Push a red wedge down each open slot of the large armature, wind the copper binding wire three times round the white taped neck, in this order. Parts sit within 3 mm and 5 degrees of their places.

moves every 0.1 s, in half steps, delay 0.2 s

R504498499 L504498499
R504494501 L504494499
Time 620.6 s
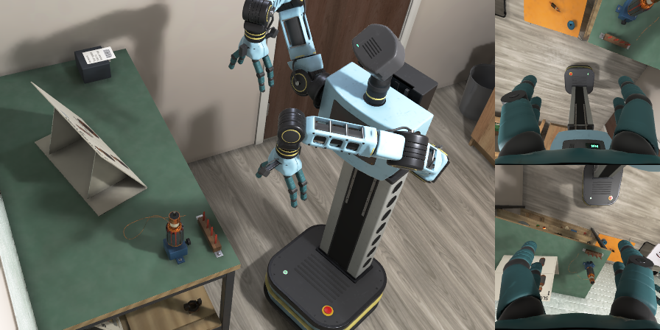C548 R522794599500600500569500428112t519434631i519566631m481566631r481434631e549768665 L544814510500600500431500572112t519566631i519434631m481434631r481566631e619773509

R504482501e499482497 L504482499e498484499
R504464501e498464499 L504464501e498466499
R504446499e499448497 L504446501e497450501
R504434499e500442494 L504436501e497446503
R504434499e502442494 L504436499e497446503
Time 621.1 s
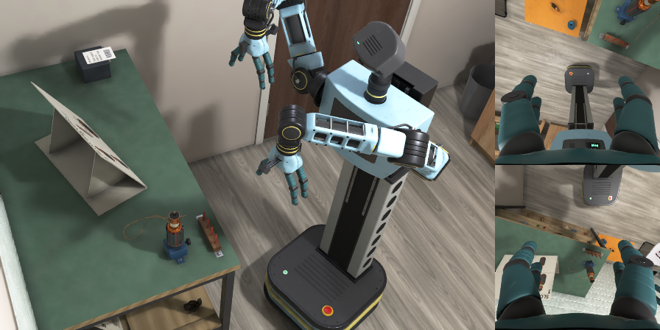C548 R522791599500600500569500428112t519434631i519566631m481566631r481434631e549765665 L544810510500600500431500572112t519566631i519434631m481434631r481566631e619771509

R504440499e501444496 L503440499e497448501
R503446499e501446498 L503446499e498448499
R503448499e498446499 L502448501e498448499
R504450501e497448501 L504450501e501448498
R504460501e497452503 L504460501e501450496
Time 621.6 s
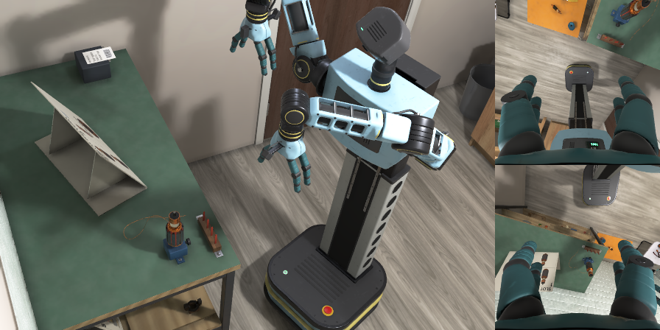C548 R522777599500600500569500428112t519434631i519566631m481566631r481434631e549753664 L544797510500600500431500572112t519566631i519434631m481434631r481566631e619759509

hold
hold
hold
hold
B503502500
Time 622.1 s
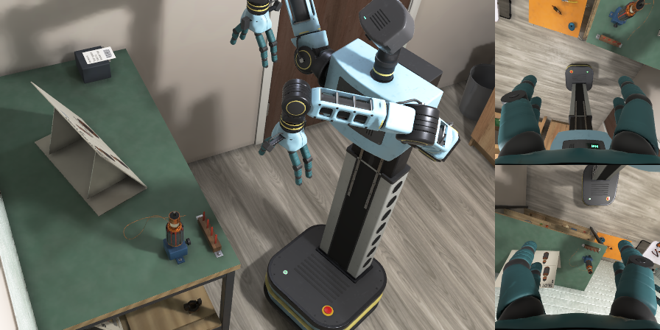C548 R522772599500600500569500428112t519434631i519566631m481566631r481434631e549745665 L544791510500600500431500572112t519566631i519434631m481434631r481566631e619751509

B513506500
B526511499
B537516498
B543519498
L496504486 B542519499
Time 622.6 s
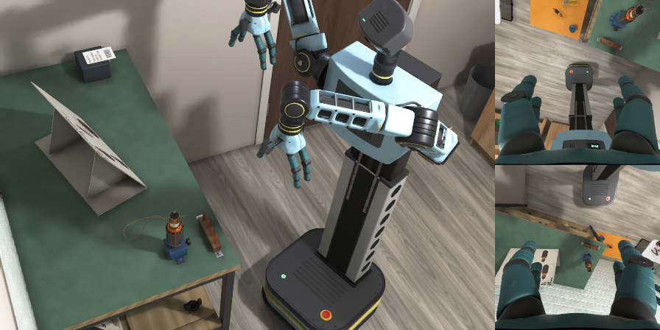C548 R520771594500600499569500428112t519434631i519566631m481566631r481434631e547745659 L542790504500600499431500572112t519566631i519434631m481434631r481566631e617751503

B536516499
B525511499
B512505499
hold
hold
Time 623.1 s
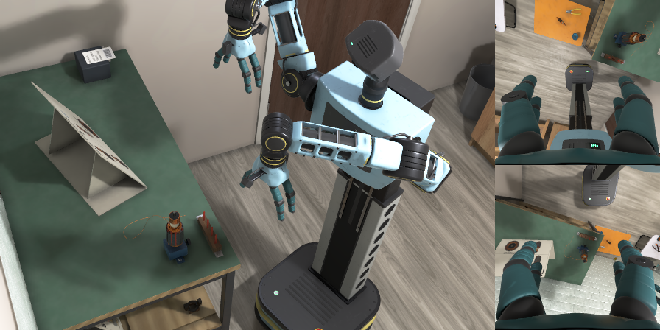C548 R511772572500600501569500427112t519434631i519566631m481566631r481434631e539745640 L532792482500600501431500573112t519566631i519434631m481434631r481566631e609750483

hold
hold
hold
hold
hold
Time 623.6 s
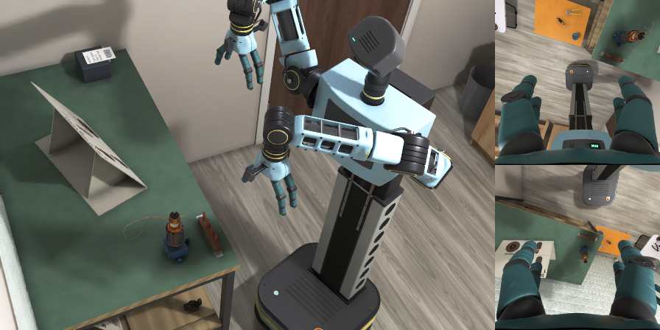C548 R511772574500600500569500427112t519434631i519566631m481566631r481434631e538745639 L532791485500600500431500573112t519566631i519434631m481434631r481566631e608751483

hold
hold
hold
hold
hold
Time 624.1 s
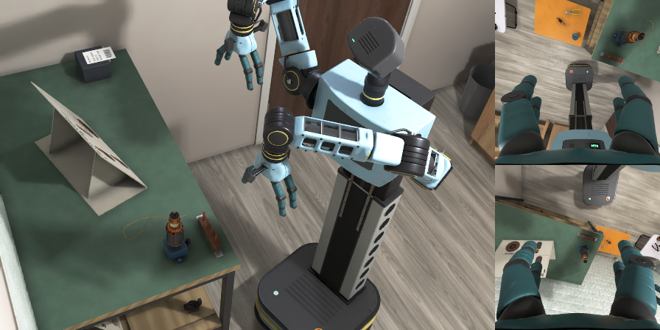C548 R512771574500600500569500427112t519434631i519566631m481566631r481434631e539745640 L533791485500600500431500573112t519566631i519434631m481434631r481566631e608751483

hold
R504502499494496498500
R502510494487488494500e493508508
R495520482477478486500e487514513
R491528470464470480500e484520518
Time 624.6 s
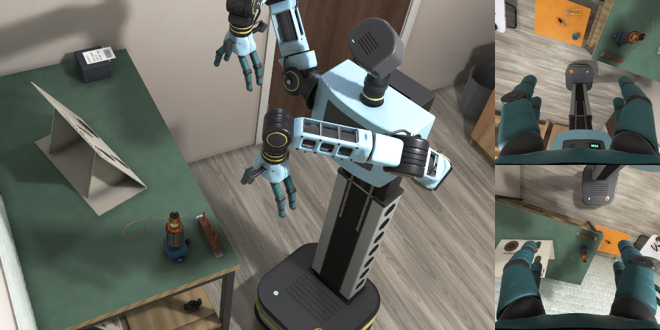C548 R511772574501600498570498428112t519434631i519566631m481566631r481434631e538745640 L532791484500600500431500573112t519566631i519434631m481434631r481566631e608751483

R487534458451462477500e477532526
R483536448436456477500e472542533
R481536437420452480500e467554537
R475532429404454483500e462564540
R467526420392460488500e457576541
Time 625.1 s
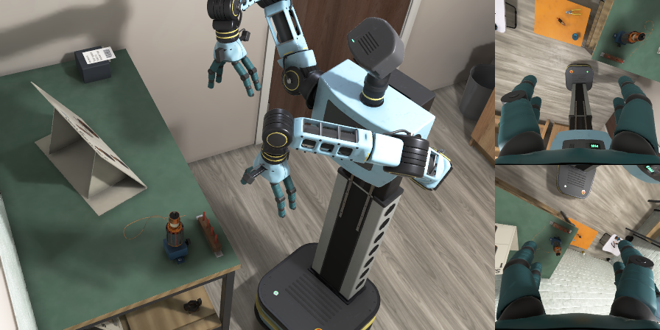C548 R509779565520593469583467454112t519434631i519566631m481566631r481434631e535750644 L532791484500600500431500573112t519566631i519434631m481434631r481566631e608751483

R457522414384474495500e452586537
R441522411381490503500e450594532
R426532412387512511500e450604526
R412554416398532515500e449608515
R409586419418550517500e450612505
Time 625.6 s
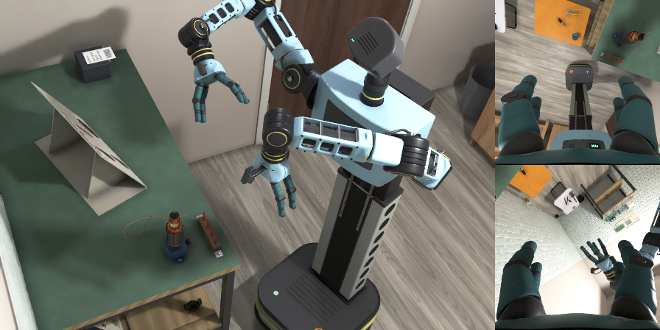C548 R500783546538544419585449512112t519434631i519566631m481566631r481434631e525766652 L532791484500600500431500573112t519566631i519434631m481434631r481566631e608751483

R416630422448560517500e450614492
R438676421482566517500e449616481
R470712425516564509500
R500714437545556498500
R518690458563550483500
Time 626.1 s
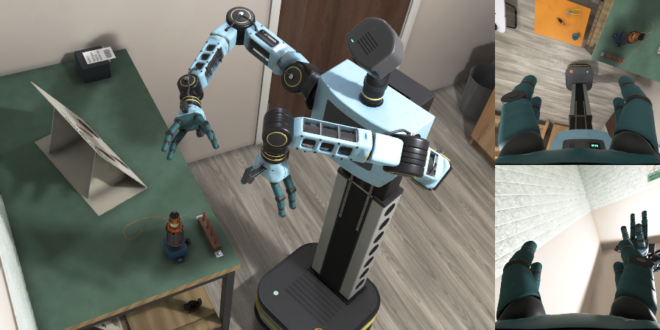C548 R481807528501504400594465500112t519434631i519566631m481566631r481434631e514791652 L532791484500600500431500573112t519566631i519434631m481434631r481566631e608751483

R525654483568546474500e470550463
R534628507569542468500e473532462
R542606524569538470500e473520462
R548590539568532474500e475518460
R553578549568524478500e475512460
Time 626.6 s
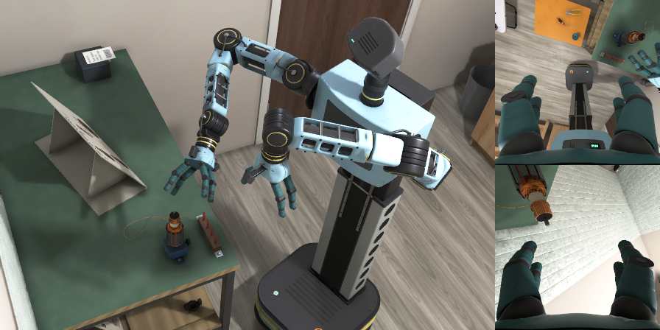C548 R482844522472546416580463453112t519434631i519566631m481566631r481434631e506805644 L532791484500600500431500573112t519566631i519434631m481434631r481566631e608750483

R555564558564518483500e478504459
R552548559561514488500e478500459
R546536559555510493500
R539524555548508495500
R531516548539506498500
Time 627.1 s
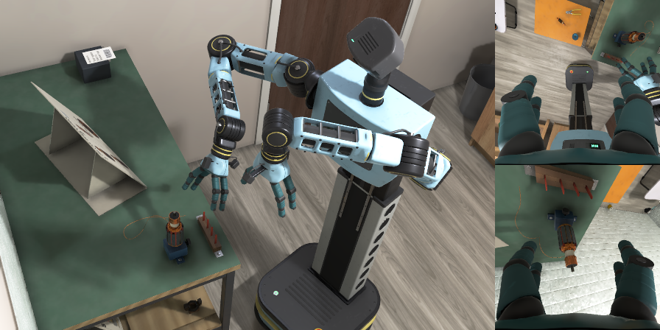C548 R493860534469582451566482427112t519434631i519566631m481566631r481434631e502807637 L532791484500600500431500573112t519566631i519434631m481434631r481566631e608750483

R524508537530504499500
R515504524519502500500
Re495496490
hold
R503498499502500501500
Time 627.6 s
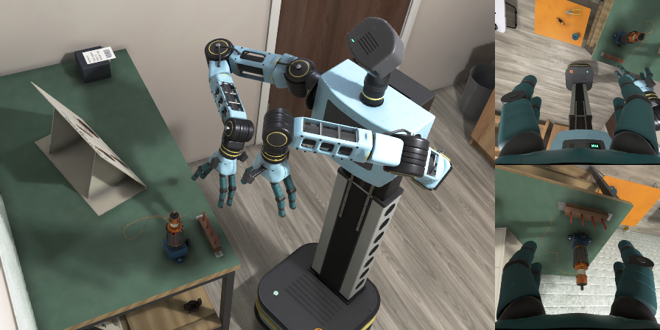C548 R498863543469591473564499423112t519434631i519566631m481566631r481434631e500807633 L532791484500600500431500573112t519566631i519434631m481434631r481566631e608750483

hold
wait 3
R504498501
R506498502
hold
hold
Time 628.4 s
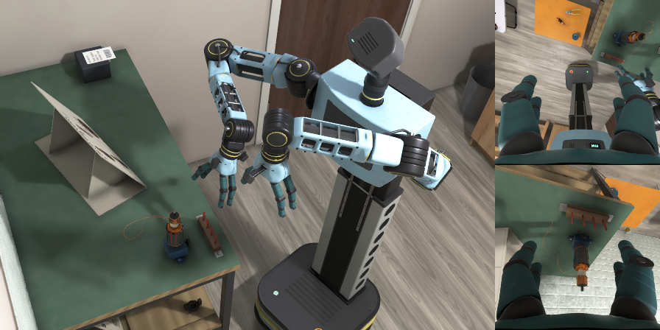C548 R498863543469591474564500423112t519434631i519566631m481566631r481434631e499807632 L532791484500600500431500573112t519566631i519434631m481434631r481566631e608750483

R504498499
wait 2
R499510497t500511500i500489500m500489500r500511500
R495526496t500512500i500488500m500488500r500512500
R489546494t500511500i500489500m500489500r500511500
R488556492t500511499i500490499m500490499r500510499
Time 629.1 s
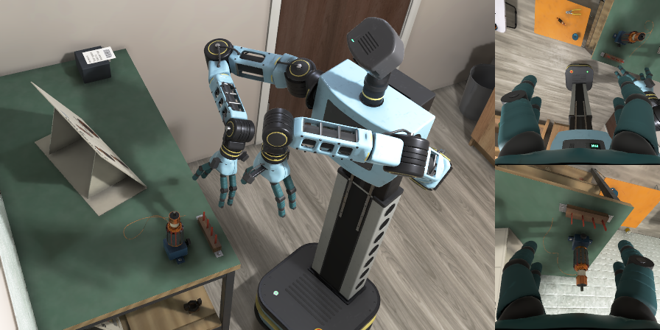C548 R498863543469591474564500423111t519437632i519564631m481564631r481436631e499807632 L532791484500600500431500573112t519566631i519434631m481434631r481566631e608750483

R487554494t500511500i500489500m500489500r500511500
R493542496t500511500i500489500m500489500r500511500
R497524497t500506500i500488500m500488500r500512500
Rt500505500i500496500m500496500r500504500
Rt500505500i500496500m500496500r500504500
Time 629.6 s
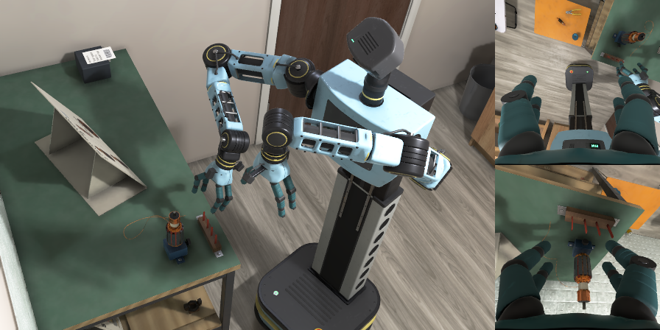C548 R495874542469591474564500423074t519456631i519546631m481546631r481454631e499810630 L532791484500600500431500573112t519566631i519434631m481434631r481566631e608750483

Rt500503500i500496500m500496500r500504500
Rt500508499i500486499m500486499r500514499
Rt500503500i500496500m500496500r500504500
R501502509499488502500t500504500i500497500m500497500r500503500
R497510522497464503500t500512500i500489500m500489500r500511500
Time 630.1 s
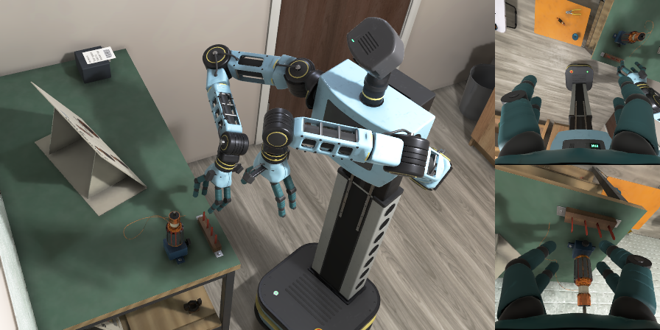C548 R495875542469591474564500423056t519464631i519536631m481536631r481464631e499811630 L532791484500600500431500573112t519566631i519434631m481434631r481566631e608750483

R493518534492436506500t500512500i500488500m500488500r500512500
R488524538489412507500t500503499i500496499m500496499r500504499
R486526535487396506500t500510497i500483495m500483495r500517495
R482528530484390505500t500503500i500497500m500497500r500503500
R479530520482388503500t500506499i500490498m500490498r500510498
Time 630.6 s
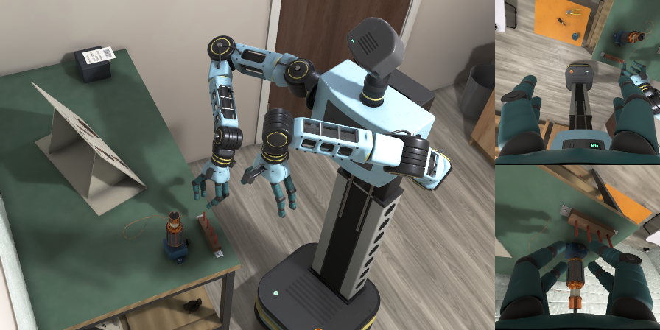C548 R494878546477590463584500446032t519476631i519524631m481524631r481476631e504807640 L532791484500600500431500573112t519566631i519434631m481434631r481566631e608750483

R477534511481390500500t500499502i500504502m500504502r500496502
R481534500481402500500
R490534492484426499500t500498501
R498526493488454498500
R502514494494476500500
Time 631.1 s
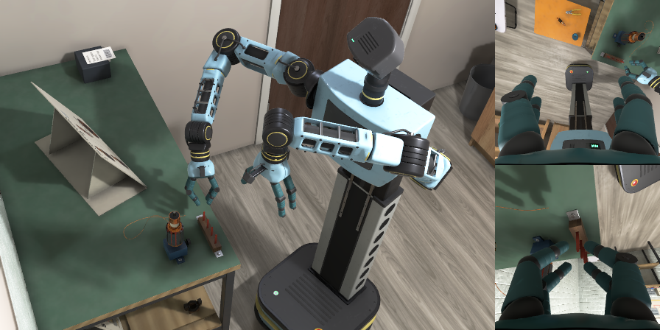C548 R490886550513584448597499523022t519480631i519519630m481519630r481482631e506806644 L532791484500600500431500573112t519566631i519434631m481434631r481566631e608751483

hold
hold
R504500501
hold
Rt500505500i500495500m500495500r500505500
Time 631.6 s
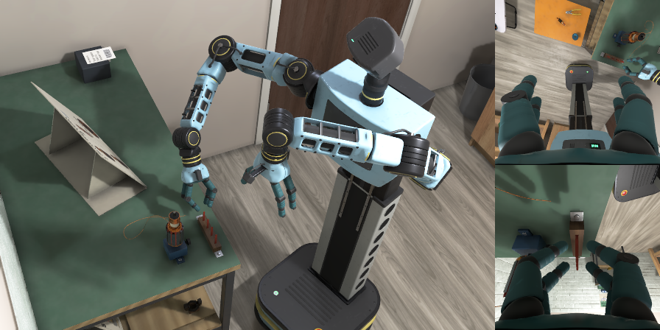C548 R490889549525582448590500543025t519479631i519521631m481521631r481480631e504809640 L532791484500600500431500573112t519566631i519434631m481434631r481566631e608750483

R503506497
R506514496502500501500t500505500i500495500m500495500r500505500
R506520494t500505500i500495500m500495500r500505500
R504520493t500505500i500495500m500495500r500505500
R502520494t500505500i500495500m500495500r500505500
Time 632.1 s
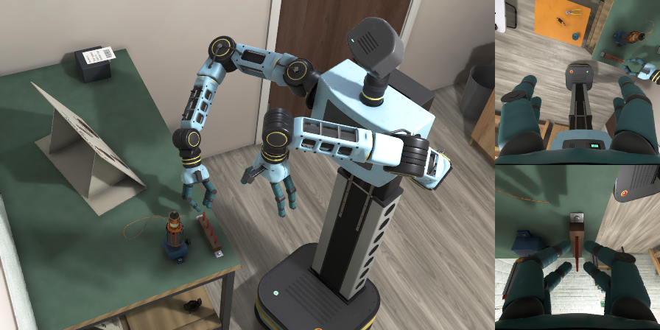C548 R490890548525582448590500543016t519484631i519516631m481516631r481484631e504809639 L532791484500600500431500573112t519566631i519434631m481434631r481566631e608750483

R504518495t500505500i500495500m500495500r500505500
R506512496t500505500i500495500m500495500r500505500
Rt500505500i500495500m500495500r500505500
Rt500504500i500495500m500500499r500500499
Rt500502499i500496498m500494497r500506497
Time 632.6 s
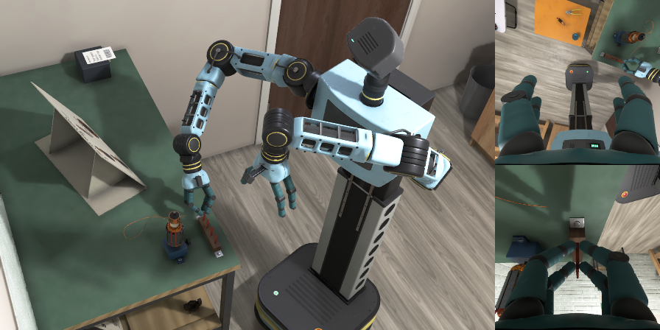C548 R490895547525582449590500543002t519492631i519509631m481510631r481490631e503812637 L532791484500600500431500573112t519566631i519434631m481434631r481566631e608750483

Rt500505497i500491495m500489495r500512495
R502496501t500501498i500496497m500494498r500506498
R502482501t500501499i500497498
R500462500500502500500
R498438499500506500500
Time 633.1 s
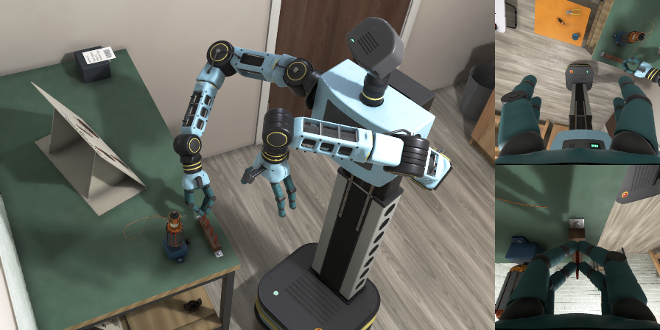C548 R490895547525582449590500543000t519494630i519506630m481509631r481491631e503812637 L532791484500600500431500573112t519566631i519434631m481434631r481566631e608750483

R492420499500512500500
R481420500500524500500
R473432499500532500500
R471448499500534500500
R473462499500530500500
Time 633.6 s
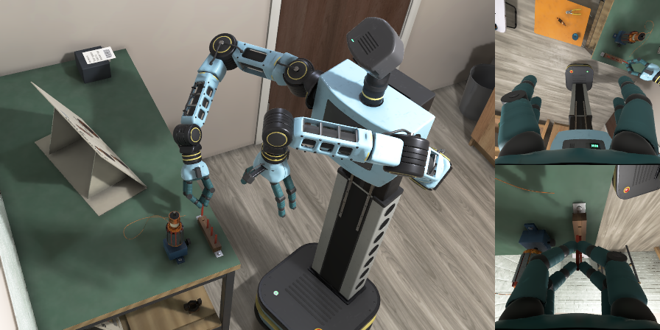C548 R488883547521582447593500537000t519493630i519507630m481509631r481491631e505807641 L532791484500600500431500573112t519566631i519434631m481434631r481566631e608750483

R481476500500520500500
hold
hold
hold
hold
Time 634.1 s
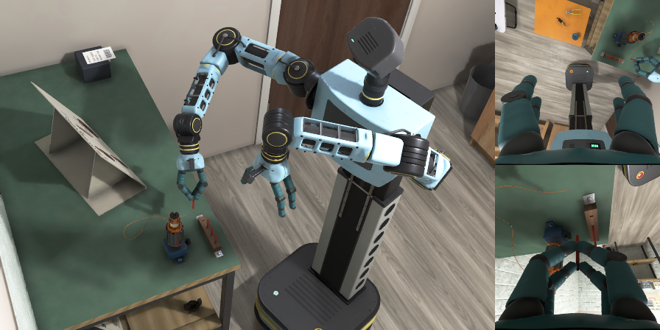C548 R482875547511582444598500519000t519493630i519507630m481509631r481491631e506804644 L532791484500600500431500573112t519566631i519434631m481434631r481566631e608750483

R503482499
R497464495498500499500
R478442482
R461432466496500499500
R443440443494500498500e466508449
R438460427494500498500e458512429
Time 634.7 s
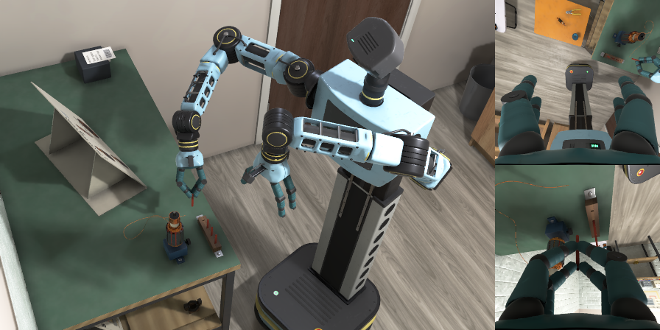C548 R481870546511582444598500518000t519493630i519507630m481509631r481491631e506804644 L532791484500600500431500573112t519566631i519434631m481434631r481566631e608750483

R449484424
R467498432
R485506449497502501500
R499508464
R504506480
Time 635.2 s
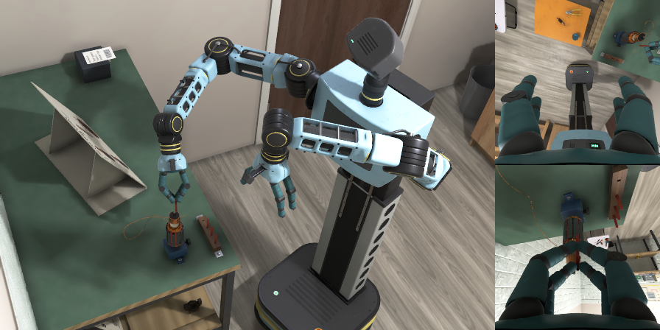C548 R470863532513580442598498519000t519493630i519507630m481509631r481491631e499806632 L532791484500600500431500573112t519566631i519434631m481434631r481566631e608751483

hold
hold
hold
hold
hold
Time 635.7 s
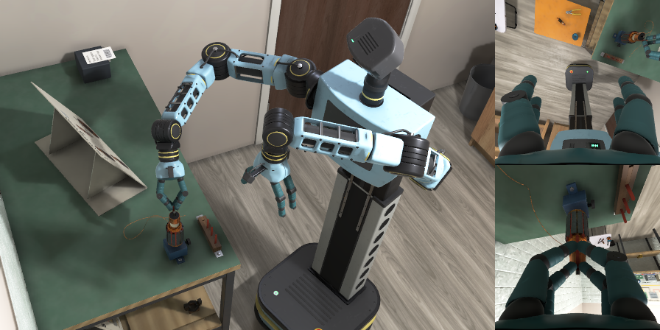C548 R469864528512580441598499518000t519493630i519507630m481509631r481491631e498807628 L532791484500600500431500573112t519566631i519434631m481434631r481566631e608751483

hold
R503500499
R503502499
R503504499
R504506501
R504506501
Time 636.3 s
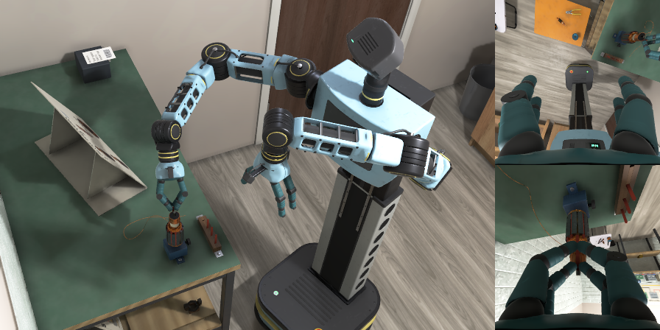C548 R469864528512580441598499518000t519493630i519507630m481509631r481491631e498807628 L532791484500600500431500573112t519566631i519434631m481434631r481566631e608751483

R504504501
hold
hold
hold
R504510499
R504524499
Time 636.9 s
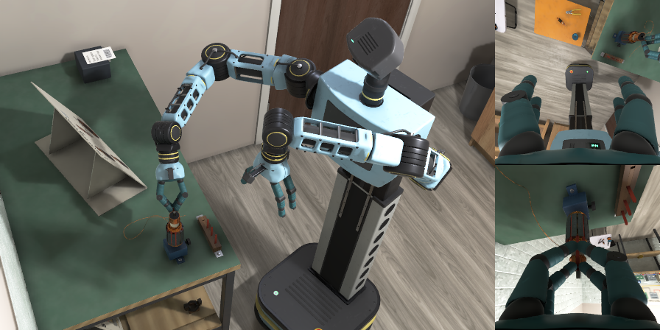C548 R469866528512580441598499518000t519493630i519507630m481509631r481491631e498808628 L532791484500600500431500573112t519566631i519434631m481434631r481566631e608751483

R503536499
R502542501
R502540501
R504534501
R504520501
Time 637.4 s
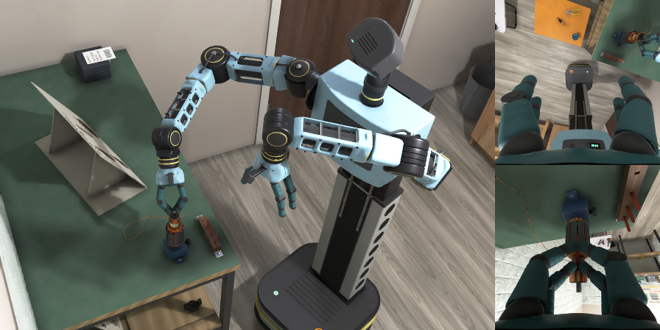C548 R469872528512580441598499518000t519493630i519507630m481509631r481491631e497810627 L532791484500600500431500573112t519566631i519434631m481434631r481566631e608751483

hold
hold
hold
hold
Rt500501499i500498499m500495498r500504498
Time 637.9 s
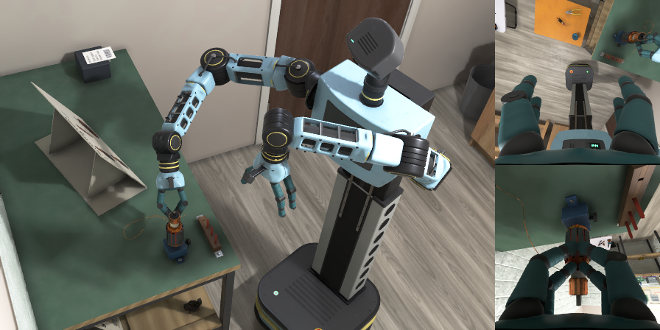C548 R469876528512580440598499518000t519493630i519507630m481509631r481491631e497811626 L532791484500600500431500573112t519566631i519434631m481434631r481566631e608751483

Rt500496500i500503500m500501499r500499499
Rt500489501i500511501m500508500r500492500
Rt500487501i500513501m500511500r500489500
Rr500490500
Ri500506500
hold
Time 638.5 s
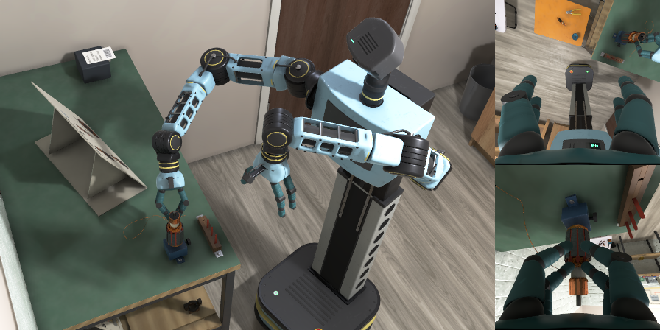C548 R469876528512580441598499518015t519484631i519515631m481515631r481485631e497811626 L532791484500600500431500573112t519566631i519434631m481434631r481566631e608751483

Rr500499500
R504498506
R505496518
R515496537502494501500
R537502554502486501500
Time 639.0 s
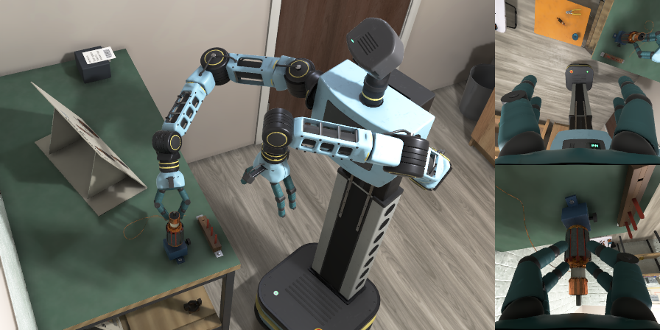C548 R469876528512580441598499518025t519479631i519520631m481521631r481479631e498811626 L532791484500600500431500573112t519566631i519434631m481434631r481566631e608751483

R562514562503478503500
R584528557503472503500
R594542546506468502500
R591554530504470501500
R577556515504474501500e501508498
